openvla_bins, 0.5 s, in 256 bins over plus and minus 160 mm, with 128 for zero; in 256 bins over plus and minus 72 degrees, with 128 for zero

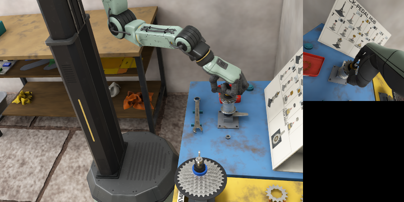R 281 -23 1138, 17 78 60, 90 13 -42, 17, tips 22 31 129, 23 82 130, 8 52 89, -13 48 80. Base. Camera 1679, -14 -77 -62

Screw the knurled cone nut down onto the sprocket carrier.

130 127 128 119 79 89 38 128 128 128 128 128 128 128 128 128 128 128 128 128 128 128
